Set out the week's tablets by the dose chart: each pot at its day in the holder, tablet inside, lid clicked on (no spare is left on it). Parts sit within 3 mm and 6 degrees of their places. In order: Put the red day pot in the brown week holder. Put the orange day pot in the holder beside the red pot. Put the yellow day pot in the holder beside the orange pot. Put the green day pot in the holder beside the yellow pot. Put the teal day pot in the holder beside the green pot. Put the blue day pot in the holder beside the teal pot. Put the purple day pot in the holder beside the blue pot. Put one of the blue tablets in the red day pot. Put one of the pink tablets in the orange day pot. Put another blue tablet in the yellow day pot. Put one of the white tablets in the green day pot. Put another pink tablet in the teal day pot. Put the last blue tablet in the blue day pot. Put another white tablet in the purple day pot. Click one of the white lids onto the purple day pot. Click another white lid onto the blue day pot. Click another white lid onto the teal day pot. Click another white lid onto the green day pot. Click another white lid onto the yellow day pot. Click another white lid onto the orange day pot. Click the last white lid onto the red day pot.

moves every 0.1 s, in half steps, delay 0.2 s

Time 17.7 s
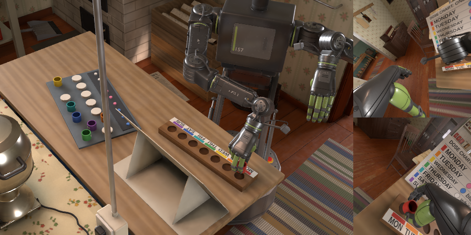C542 R567795518500600500437500422029t515525624i524568625m506569625r489543556l478542551e527743588 L622742539500600500527500596096t515512623i521394624m504394625r487393622l472396602e695731577

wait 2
R501504496t501512497
hold
Rm500494498
hold
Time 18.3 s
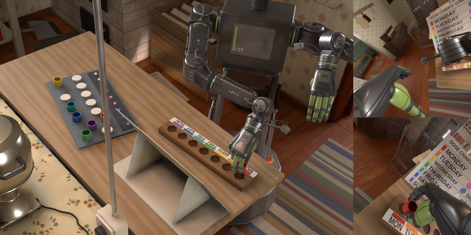C542 R567795518500600500437500422029t515525624i524568625m506569625r489543556l478542551e527743588 L622742539500600500527500596096t515512623i521394624m504394625r487393622l472396602e695731577

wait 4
R501502494
R500506492
R500508492
R501510494
R503512495
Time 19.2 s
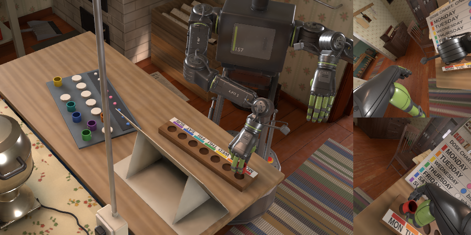C542 R567795518500600500437500422029t515525624i524568625m506569625r489543556l478542551e527744588 L622742539500600500527500596096t515512623i521394624m504394625r487393622l472396602e695731577

R503514497
R501514496
R501512496
R500512498
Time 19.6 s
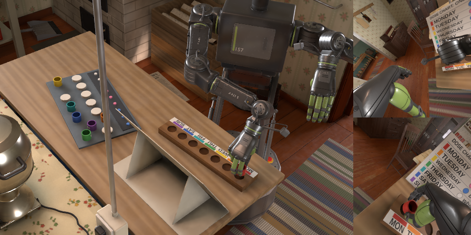C542 R567798517500600500437500422029t515525624i524568625m506569625r489543556l478542551e528745588 L622742539500600500527500596096t515512623i521394624m504394625r487393622l472396602e695731577

R502514499
R503514497
R503512497
R501512496
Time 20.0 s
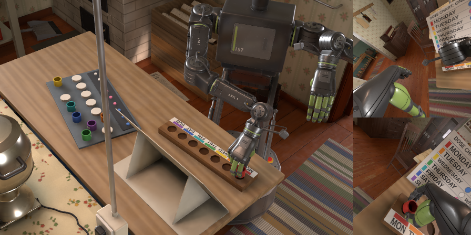C542 R567800517500600500437500422029t515525624i524568625m506569625r489543556l478542551e528747589 L622742539500600500527500596096t515512623i521394624m504394625r487393622l472396602e695731577

R501512496
R500514498
R500514498
R501510496
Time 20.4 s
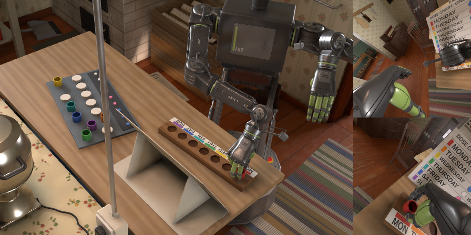C542 R567802517500600500437500422029t515525624i524568625m506569625r489543556l478542551e528748589 L622742539500600500527500596096t515512623i521394624m504394625r487393622l472396602e695731577

R501502496
Rt502515497i499493498m500493498
hold
hold
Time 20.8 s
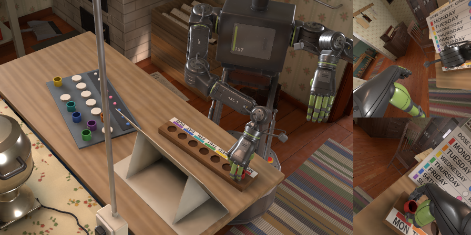C542 R567803517500600500437500422029t515525624i524567625m506569625r489543556l478542551e528748589 L622742539500600500527500596096t515512623i521394624m504394625r487393622l472396602e695731577

hold
hold
R503502497t502514497
Rt501507499i499497499m500497499
Rt500499500i500501500m500501500
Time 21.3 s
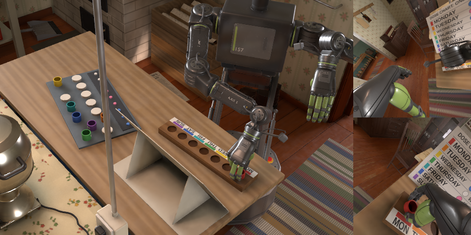C542 R567803517500600500437500422029t515525624i524567625m506569625r489543556l478542551e528748589 L622742539500600500527500596096t515512623i521394624m504394625r487393622l472396602e695731577

Rt500498500i500502500m500502500
Rt500496500i500504500m500504500
Rt500493500i500508500m500507500r500498502l500499502
Rt500492500r500499504l500499503
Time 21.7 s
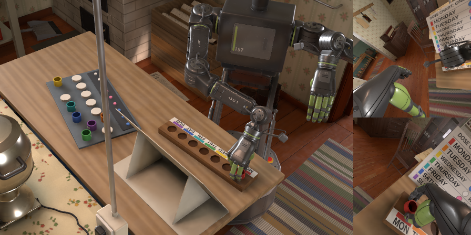C542 R567803517500600500437500422034t515522624i524570625m506571625r489543556l478542551e528748589 L622742539500600500527500596096t515512623i521394624m504394625r487393622l472396602e695731577

Ri500504500m500503500r500498507l501498506
Rt500498500
R501496496t500501500r500500504l500500503
R501488496r500500502l500500502
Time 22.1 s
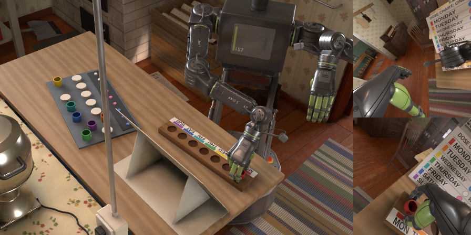C542 R567803517500600500437500422047t515515624i524577625m506577625r490541562l478539556e528748589 L622742539500600500527500596096t515512623i521394624m504394625r487393622l472396602e695731577

R499476498r500500502
R498464501
R483464516500502500500r500500502l501500501
R463476534500506500500r500499501
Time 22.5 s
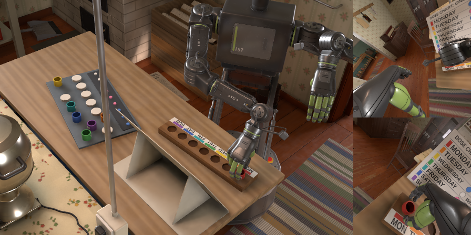C542 R567798518500600500437500422046t515516624i524577625m506577625r490541565l478539558e527746589 L622742539500600500527500596096t515512623i521394624m504394625r487393622l472396602e695731577

R442488551500508500500
R430496565502508500500e402498529
R424502572502508500500e402498535
R424502574502510500500e405500542
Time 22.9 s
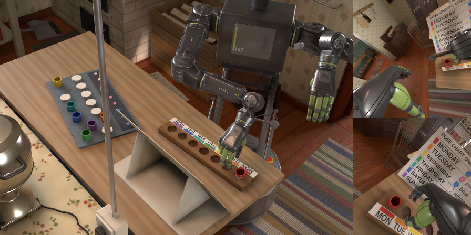C542 R555794529500600499433500426046t515516624i524577625m506577625r490540566l479539559e511745592 L622742539500600500527500596096t515512623i521394624m504394625r487393622l472396602e695731577

R424504574502510500500e410502547
R424504572502510500500e412500554
R421502569502510500500e415500561
R417502566502510500500e417500568
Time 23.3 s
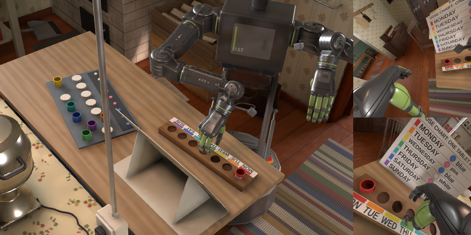C542 R538794545500600499428499430046t515516624i524577625m506577625r490540566l479539559e492745602 L622742539500600500527500596096t515512623i521394624m504394625r487393622l472396602e695731578

R416504563502510500500e422498573
R415502561502508500500e426494580
R412502556502508500500e430494588
R409502551502510500500e432492596
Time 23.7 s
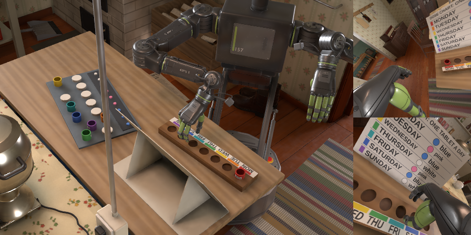C542 R519794560500600499423499436046t515516624i524577625m506577625r490540566l479539559e476744617 L622742539500600500527500596096t515512623i521394624m504394625r487393622l472396602e695731578

R407502549502510500500e442490599
R406502546502510500500e449490603
R405502542502510500500e458486603
R404500538500508500500
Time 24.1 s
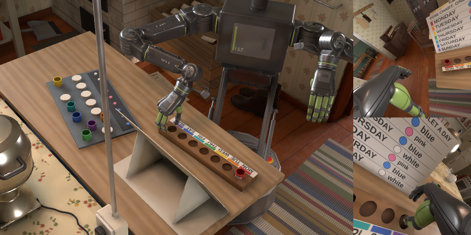C542 R499795571500600500419499441046t515516624i524577625m506577625r490540566l479539559e464743637 L622742539500600500527500596096t515512623i521394624m504394625r487393622l472396602e695731578

R402500535500508500500
R400502535502510500500
R400502530502510500500
R398500528500510500500
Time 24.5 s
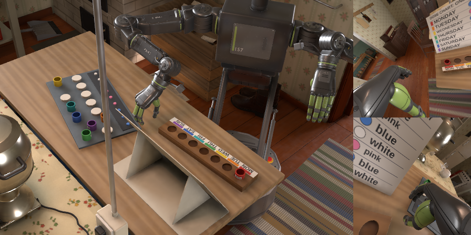C542 R477795580500600500415500447046t515516624i524577625m506577625r490540566l479539559e458740657 L622742539500600500527500596096t515512623i521394624m504394625r487393622l472396602e695731578

R398500528500510500500
R399500526500508502500
R407500524500508502500
R420502521
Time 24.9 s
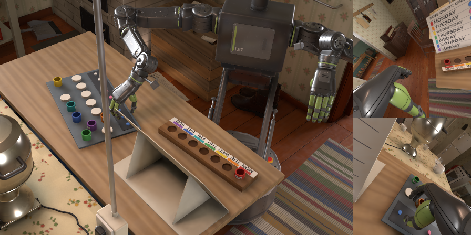C542 R454795586500600500412500453046t515516624i524577625m506577625r490540566l479539559e458739671 L622742539500600500527500596096t515512623i521394624m504394625r487393622l472396602e695731578

R441502514500504500500
R459500508
R479498503
R494500500
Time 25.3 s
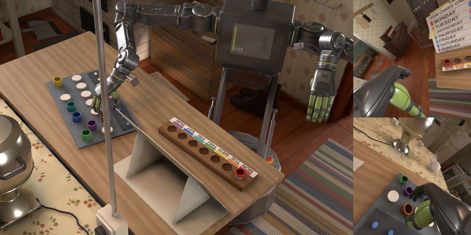C542 R440795590500600500410500456046t515516624i524577625m506577625r490540566l479539559e458738677 L622742539500600500527500596096t515512623i521394624m504394625r487393622l472396602e695731578

R500500498
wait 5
R502498499
hold
hold
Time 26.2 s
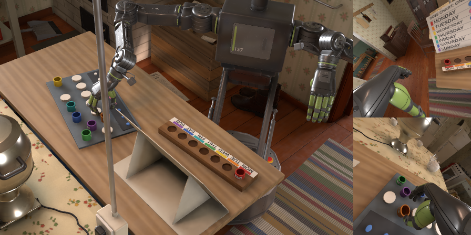C542 R439795591500600500410500456046t515516624i524577625m506577625r490540566l479539559e458738677 L622742539500600500527500596096t515512623i521394624m504394625r487393622l472396602e695731578

hold
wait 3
R500522498
R502542499
R502546500
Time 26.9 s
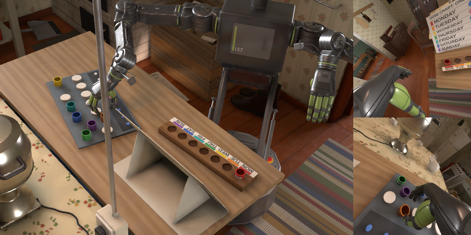C542 R439796591500600500410500456046t515516624i524577625m506577625r490540566l479539559e458738677 L622742539500600500527500596096t515512623i521394624m504394625r487393622l472396602e695731578

R502536500
R500524498
R501512496
hold
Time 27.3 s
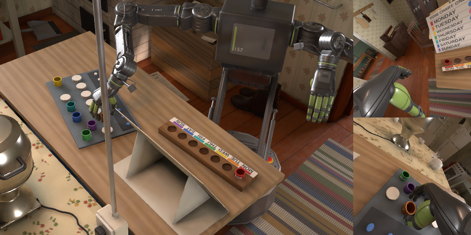C542 R439804591500600500410500456046t515516624i524577625m506577625r490540566l479539559e458739676 L622742539500600500527500596096t515512623i521394624m504394625r487393622l472396602e695731578

hold
R502500499
hold
Rt500506500i500494500m500495500
Rt500510500i500490500
Rt500505500i500495500m500495500
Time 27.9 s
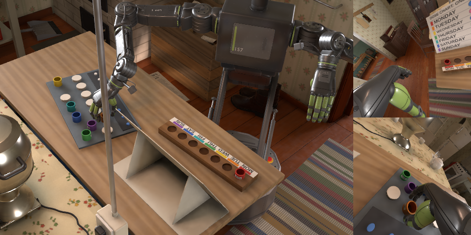C542 R439805591500600500410500456043t515518624i524575625m506576625r490540566l479539559e458739676 L622742539500600500527500596096t515512623i521394624m504394625r487393622l472396602e695731578

Rt500504500i500496500m500495500
Rt500499500i499500500m500498500
Rt501511497i499495499m500496498r500500499l500500499
Rt502519495i499492498m500493497r500500497l500500497
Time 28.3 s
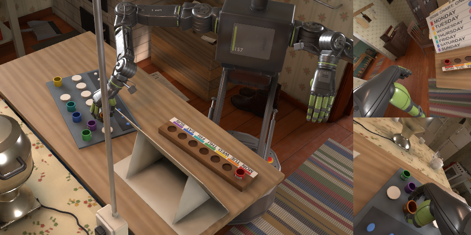C542 R439805591500600500410500456032t515523625i524569625m506570626r490540566l479539559e458739676 L622742539500600500527500596096t515512623i521394624m504394625r487393622l472396602e695731578

Rt502520495i499491498m500492497
Rt501520494i499489497m500490497r500500497
Rt501518495i499490497r500500497l501501498
Rt501517495m499491497l501501498
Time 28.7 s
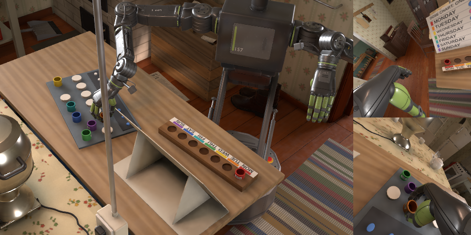C542 R439805591500600500410500456028t515526624i524568625m507570625r490540563l479540556e458739676 L622742539500600500527500596096t515512623i521394624m504394625r487393622l472396602e695731578

Rt501516496i499492498m499492497r500501497l501501498
Rt501515496r500501497l500500498
R500498498i499493499m500493498l500500498
R500490498t501514496r500501497l500500498
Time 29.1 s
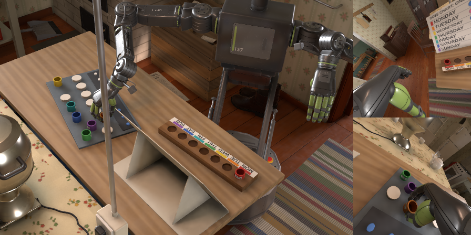C542 R439805591500600500410500456028t515526624i524567625m506570625r490541559l479541554e458739676 L622742539500600500527500596096t515512623i521394624m504394625r487393622l472396602e695731578

R500480498l500501498
R503468497t501513497i498494498
R507458496500498500500t501512497m500494498r500501499
R525452490500496500500i499494498r500502499
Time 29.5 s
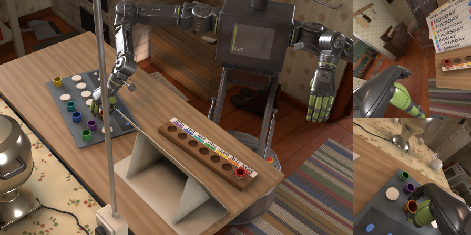C542 R439801591500600500410500456028t515526624i524567625m506570625r490541556l478541551e458739677 L622742539500600500527500596096t515512623i521394624m504394625r487393622l472396602e695731578

R548454481502496500500
R573468471502494500500t501513497m500493498
R591484465500492500500e496498468
R600494463500492500500e497496456
